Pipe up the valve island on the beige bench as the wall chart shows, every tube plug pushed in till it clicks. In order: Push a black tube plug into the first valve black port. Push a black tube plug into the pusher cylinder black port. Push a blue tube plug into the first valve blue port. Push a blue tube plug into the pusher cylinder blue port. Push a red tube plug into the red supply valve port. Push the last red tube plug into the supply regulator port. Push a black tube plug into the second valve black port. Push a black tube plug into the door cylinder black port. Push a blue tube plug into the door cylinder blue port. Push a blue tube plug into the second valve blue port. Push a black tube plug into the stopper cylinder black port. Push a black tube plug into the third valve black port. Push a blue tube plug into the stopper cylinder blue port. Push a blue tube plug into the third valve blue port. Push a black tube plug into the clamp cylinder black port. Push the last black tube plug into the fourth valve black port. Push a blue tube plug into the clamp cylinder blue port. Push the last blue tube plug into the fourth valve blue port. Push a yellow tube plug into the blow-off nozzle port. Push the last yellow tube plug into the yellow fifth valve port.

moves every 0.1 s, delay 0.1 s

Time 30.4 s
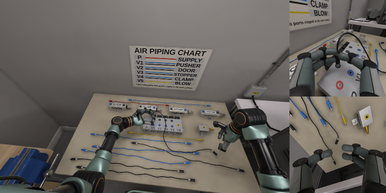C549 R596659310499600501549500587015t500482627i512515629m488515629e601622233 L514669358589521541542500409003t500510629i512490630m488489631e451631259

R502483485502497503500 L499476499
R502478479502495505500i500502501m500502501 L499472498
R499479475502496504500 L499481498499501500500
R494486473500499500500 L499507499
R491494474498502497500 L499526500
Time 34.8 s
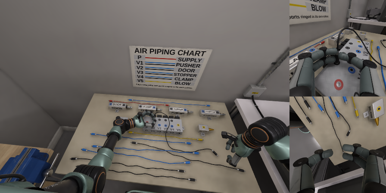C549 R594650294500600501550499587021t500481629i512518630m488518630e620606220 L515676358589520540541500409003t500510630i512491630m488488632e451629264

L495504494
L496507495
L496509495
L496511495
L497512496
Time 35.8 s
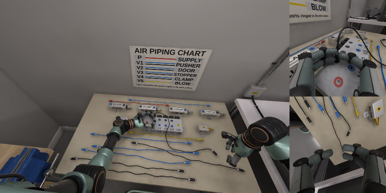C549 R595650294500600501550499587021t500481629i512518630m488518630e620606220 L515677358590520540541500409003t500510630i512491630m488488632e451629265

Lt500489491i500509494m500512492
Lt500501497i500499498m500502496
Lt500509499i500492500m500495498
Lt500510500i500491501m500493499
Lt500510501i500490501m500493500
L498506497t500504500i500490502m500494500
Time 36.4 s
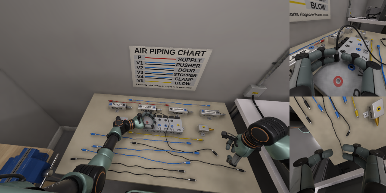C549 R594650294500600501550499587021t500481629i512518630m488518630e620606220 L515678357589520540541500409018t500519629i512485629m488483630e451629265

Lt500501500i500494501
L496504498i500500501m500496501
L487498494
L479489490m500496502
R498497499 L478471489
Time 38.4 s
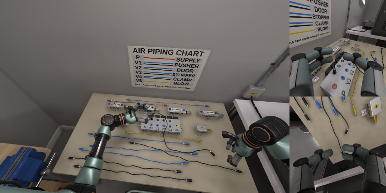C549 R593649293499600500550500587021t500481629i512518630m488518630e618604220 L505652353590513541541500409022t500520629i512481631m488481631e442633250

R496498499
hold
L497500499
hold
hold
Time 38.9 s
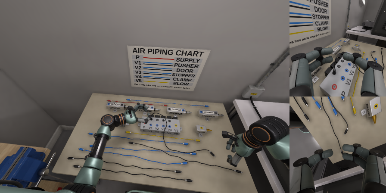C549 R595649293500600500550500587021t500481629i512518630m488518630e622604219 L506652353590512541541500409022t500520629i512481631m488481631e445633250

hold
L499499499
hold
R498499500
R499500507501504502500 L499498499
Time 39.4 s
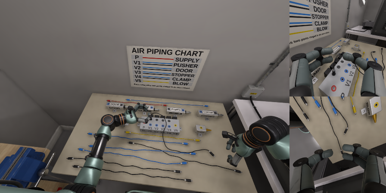C549 R595649293500600500550500587021t500481629i512518630m488518630e621605219 L506652353590512541541500409022t500520629i512481631m488481631e445633250

R499502516502509504500
R502513523502515502500 L500497499
R505526526500521499500 L499496500
R501539521498523498500 L498495500
R496546514498520498500 L498495499
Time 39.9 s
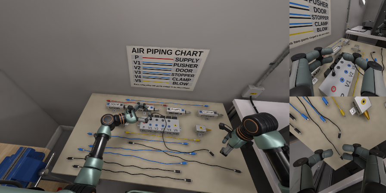C549 R596660305498600501573501568021t500481629i512518630m488518630e605620227 L506650353590513541541500409022t500520629i512481631m488481631e444633250

R495548508499515498500 L499496498501500499500
R496544505500511498500
R498535502
R499524500501502499500 L500499499500500499500
R499513499
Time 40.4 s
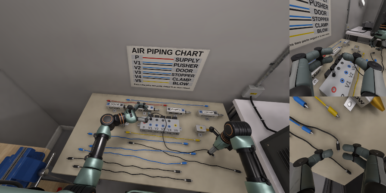C549 R594682308500600500584500554021t500481629i512518630m488518630e590628229 L506649353591511541541500409022t500520629i512481631m488481631e445633250

hold
hold
R500499499
R500500499
R501506497500498500500
R501513494500497500500
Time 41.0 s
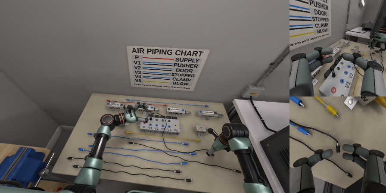C549 R595684307500600500584500555021t500481629i512518630m488518630e590628228 L506649353591511541541500409022t500520629i512481631m488481631e445633250

R500514495500498500500
R500511497
R499508499
R499508499
R500510500
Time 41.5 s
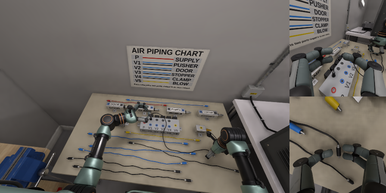C549 R595691306500600500583500556021t500481629i512518630m488518630e588629227 L506649353591511541541500409022t500520629i512481631m488481631e445633250

R500510499
R499506499
hold
hold
hold
Rt500505501i500496501m500496501 L500499500
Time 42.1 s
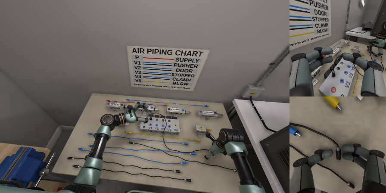C549 R595693307500600500583499556020t500481628i512518630m488518630e587629228 L506649353591511541541500409022t500520629i512481631m488481631e445633251

hold
Ri500496501
Rt500503501i500496501m500496501
Ri500496501m500496501
Rt500502501i500496501m500496501
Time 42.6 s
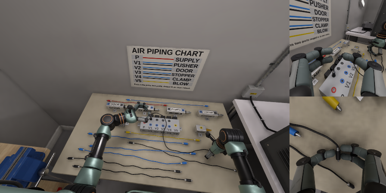C549 R595692307500600501583499557009t500487629i512513630m488513630e587629228 L506649353591511541541500409022t500520629i512481631m488481631e445633250

Rt500497501i500496501m500501501
Rt500498501i500501501m500500501
Rt500504497i500497498m500496498
Rt500511494i500493496m500492496
Rt500516490i500488493m500488493
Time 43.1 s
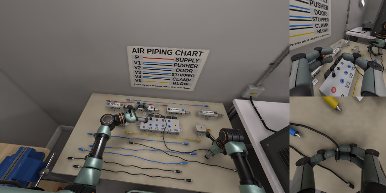C549 R595693307500600501583499556006t500488627i512510629m488511629e587629228 L506649353591511541541500409022t500520629i512481631m488481631e445633250

Ri500488494m500488494
R498497498t500513492
R497485500501500501500t500513492
R495468505504500503500i500488494m500487494
R492453511509500506500t500514491
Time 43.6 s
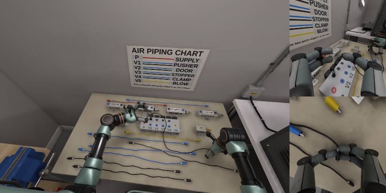C549 R594686308498600503583500556004t500489627i512510629m488511629e589628226 L506649353591511541541500409022t500520629i512481631m488481631e445633250

R487445517512501508500
R484446521512501509500
R481450525512501509500i500487493m500486492
R477452530513502509500
R474461533515503510500
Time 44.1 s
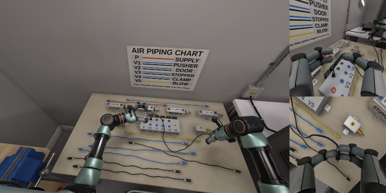C549 R584658321483595526584500554004t500489627i512509629m488511630e599623229 L506649353591511541541500409022t500520629i512481631m488481631e444633250

R471471538517503511500
R468479543520503512500
R466489545521503512500
R466495545521503512500
R465500546522504512500
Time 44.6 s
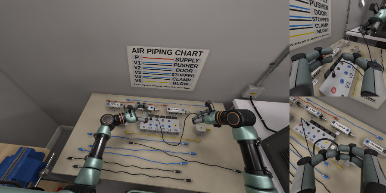C549 R564648349465571562587500549004t500489627i512509630m488511630e586629236 L506649353590511541541500409022t500520629i512481631m488481631e445633250

R465503546522504512500
R465506546523503511500
R466511545522504510500
R467517543521504510500
R471522537518503508500
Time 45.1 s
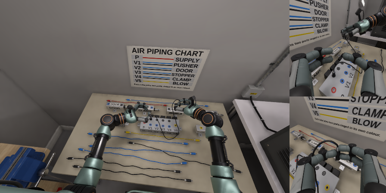C549 R546653374459533585590501544004t500489627i512509630m488511630e564632244 L506649353590511541541500409022t500520629i512481631m488481631e445633250

R480530525513502505500
R488534515508502503500
R494533508505502502500
R498526502
R500517499
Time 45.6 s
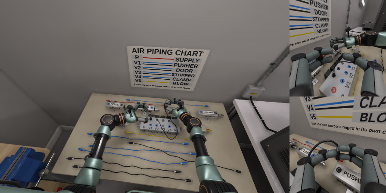C549 R541667381460521589591500541004t500489627i512509630m488511630e559630253 L506649352590511541541500409022t500520629i512481631m488481631e445633250

R500507499
hold
hold
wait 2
R500507499
R500513499
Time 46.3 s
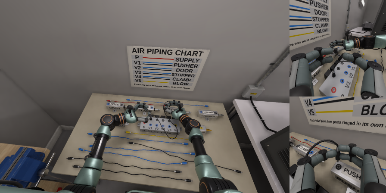C549 R541670381460521589591500541004t500489627i512509630m488511630e559629255 L506649353591511541541500409022t500520629i512481631m488481631e445633250

R500512500
R500507500
R500505499
R500504498
R501503495
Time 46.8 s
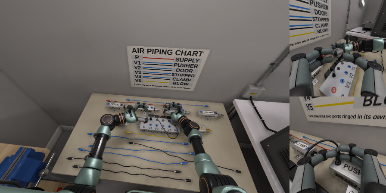C549 R541676381460521589591500541004t500489627i512509629m488511630e560628258 L506649353591511541541500409022t500520629i512481631m488481631e445633250

R501503492
R501504490500500500500
R502506490t500515490i500487493m500485491
R502505492
hold
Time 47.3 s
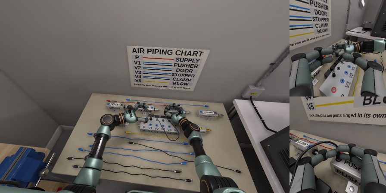C549 R542676379460520589591500541004t500489628i512508629m488511631e560629256 L506649353591511541541500409022t500520629i512481631m488481631e445633250

hold
hold
hold
hold
R502506495
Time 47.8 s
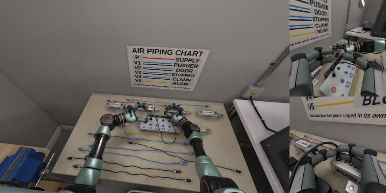C549 R542676379460520589591500541004t500489629i512508629m488511631e560629256 L506649353591511541541500409022t500520629i512481631m488481631e445633250

R502508494
R502510494
R502511495t500516489i500487493m500484490
R502511496
R501511496
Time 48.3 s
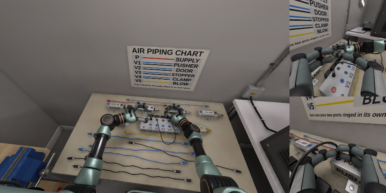C549 R542677380459519589591500541004t500489629i512508630m488511631e560628258 L506649353591511541541500409022t500520629i512481631m488481631e445633250

R501508497
hold
R501508496
hold
Rm500484490
Rt500511492i500492495m500489493
Rt500500497i500502499m500500497
Rt500493501i500509501m500507499
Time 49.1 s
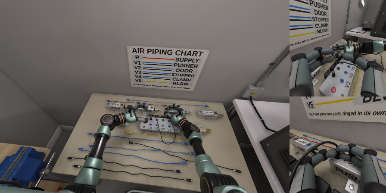C549 R542678380459520589591500541004t500489629i512508630m488511631e560628259 L506649353591511541541500409022t500520629i512481631m488481631e445633251

Rt500491501i500511501m500508499
Rt500491502i500511502m500508501
Rt500496501i500505501m500508502
Rt500499500i500501500m500508502
R504505495m500508502 L500499500
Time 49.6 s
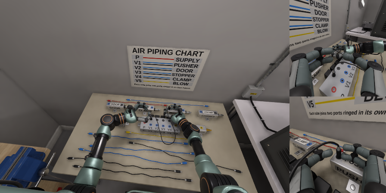C549 R542678380459520589591499542021t500479630i512520631m488515629e561628258 L506649353591511541541500409022t500520629i512481631m488481631e445633251

R507500488i500499500m500508502 L497496501499501502500
R511492480m500507502 L493491502498503504500
R511476477499499500500 L489487502498504506500
R510460478500497500500m500500501 L486484502498505507500
R508451481499493500500m500496500 L484482502497505508500
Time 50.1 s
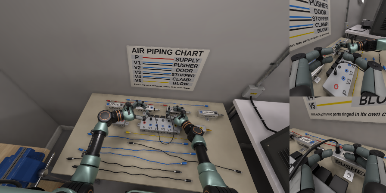C549 R546669370458522588590500543024t500480630i512519631m488523631e562632243 L501645354591519535536500407022t500520629i512481631m488481631e440633253

R509447484496487498500t500501500 L482481503497505509500
R510450485494482496500m500496499 L483482504497506509500
R513455482492477495500 L484481505497506509500
R514462480492474494500 L484481504497506509500
R514466480493473493500 L483480503498506509500
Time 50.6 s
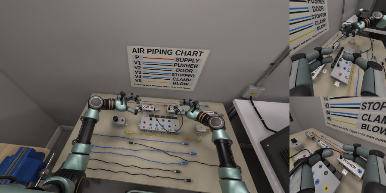C549 R551644360433536565569500572021t500481629i512519631m488519631e582629243 L492635356590537524526500403022t500520629i512481631m488481631e432629264

R512468481493475493500 L483482503499506509500
R511468482494477493500 L484483503499505508500
R508473485496481495500 L488486502499504506500
R506478489498485496500 L491490501499503505500
R504486493499491498500 L495494500499502503500
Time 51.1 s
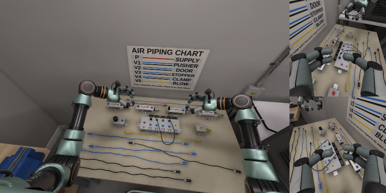C549 R556631351420549535540501592021t500481629i512519631m488519631e593621255 L485628357586549516518500402022t500520629i512481631m488481631e427625273

hold
R500498499500499500500
hold
R499499499 L499499499
R499499499
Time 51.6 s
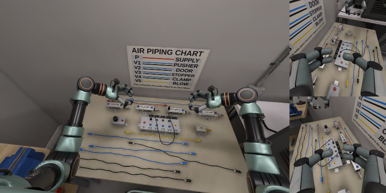C549 R557629351419551530535501594021t500481629i512519631m488519631e594620257 L484627357585550515517500401022t500520629i512481631m488481631e427624274

B500498502
B500491512
B499478528
B499466544
B500457555
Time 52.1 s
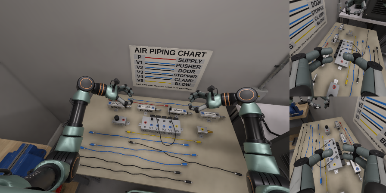C549 R558629350419551530535501594021t500481629i512519631m488519631e597620258 L484627357585550515517500401022t500520629i512481631m488481631e430624272

B500451563
B500449565
L500500500 B500454560
B501461551
B500473537
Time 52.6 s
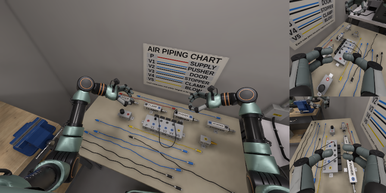C549 R557629351419550530535501594021t500481629i512519631m488519631e594620259 L483627358585550515517500401022t500520629i512481631m488481631e426624273

B500486519
hold
hold
hold
hold
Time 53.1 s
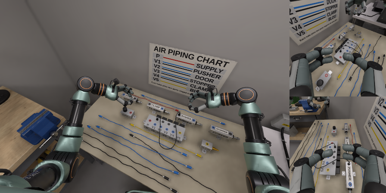C549 R557629351419551530535501594021t500481629i512519631m488519631e594620257 L484627358585550515517500401022t500520629i512481631m488481631e427624274

hold
L502500499
R500504499e499505502 L500504499e501505501
R498511499e499513502 L498512499e500512501
R498519499e499519501 L498519499e500518501
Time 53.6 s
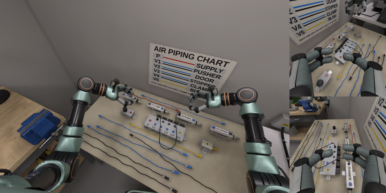C549 R557629351419551530535501594021t500481629i512519631m488519631e594621257 L484627358585550515517500401022t500520629i512481631m488481631e426625274

R499524499e498521501 L499524499e501521500
R500524499e498521501 L500524499e501521500
R500521499e499520501 L500521499e501520500
R500519498e500520501 L500518499e501520501
R500519499e500520501 L500518499e501520501
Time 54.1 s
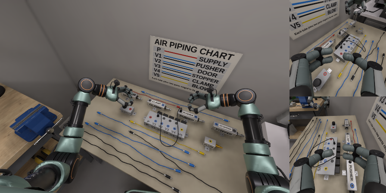C549 R557631351419550530535501594021t500481629i512519631m488519631e593621256 L483629358585550515517500401022t500520629i512481631m488481631e427626273

R500519499e500520502 L500519499e501520501
R500514499e500519503 L500515499e500519502
R500506499e501513503 L500507499e500513503
hold
hold
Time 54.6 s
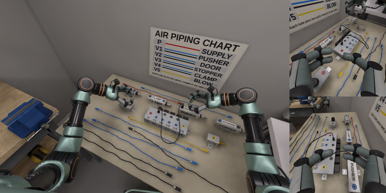C549 R557629351419551530535501594021t500481629i512519631m488519631e594620257 L484627357585550515517500401022t500520629i512481631m488481631e427624274

hold
R499500499
Rt500497500i500502500m500502500
Rt500489500i500510500m500510500
Rt500486501i500514501m500514501
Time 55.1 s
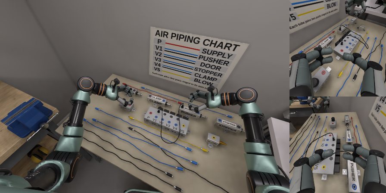C549 R557629351419551530535501594027t500478630i512521631m488521631e594620257 L484627358585550515517500401022t500520629i512481631m488481631e427624274

hold
Ri500507501m500507501
hold
hold
R504503500499496497500
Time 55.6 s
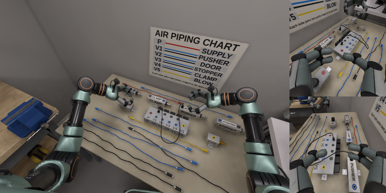C549 R557629351419551530535501594049t500466630i512533632m488533632e594620257 L484627358585550515517500401022t500520629i512481631m488481631e427624274

R510509503498490494500
R515516508497485488500
R519522512496482480500
R513519514495489475500
R505513517495500471500
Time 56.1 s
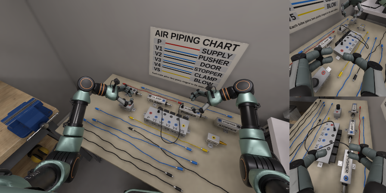C549 R564638354428569509513501599049t500466630i512533632m488533632e587612274 L484627358585550515517500401022t500520629i512481631m488481631e426624274

R495504516495513473500
R487496516495522477500
R484492515494526481500
R485490515493527482500
R501492513492516481500
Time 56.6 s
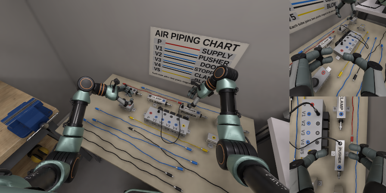C549 R561639364467593514544502590049t500466630i512533632m488533632e569611282 L484627357585550515517500401022t500520629i512481631m488481631e427624274

R522496509490501480500
R537500502492485484500
R544504495496474489500
R546507491499469493500
R544507490500468496500
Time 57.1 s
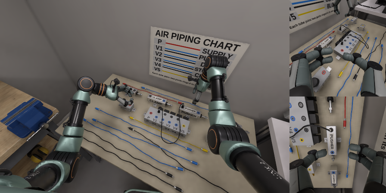C549 R577639366495600501528500596049t500466630i512533632m488533632e572604288 L484627357585550515517500401022t500520629i512481631m488481631e427624274

R542507490500467497500
R541507490500467498500
R540507490500467498500
R541508490501467498500
R540509490501467498500
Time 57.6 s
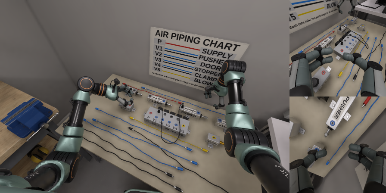C549 R600643361499600499466500594049t500466630i512533632m488533632e585603285 L484627357585550515517500401022t500520629i512481631m488481631e427624274

R540510489501468499500
R541512489501467499500
R539514490502468499500
R538517490502469499500 L499499499
R534519491501472499500
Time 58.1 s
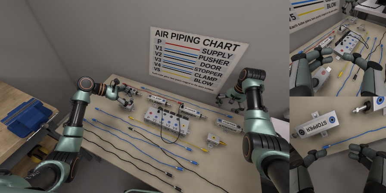C549 R622651356501600502418499557049t500466630i512533632m488533632e596602280 L484627357585550515517500401022t500520629i512481631m488481631e426624274

R525521493501479499500
R516521495501486499500
R507515497501493499500
hold
hold
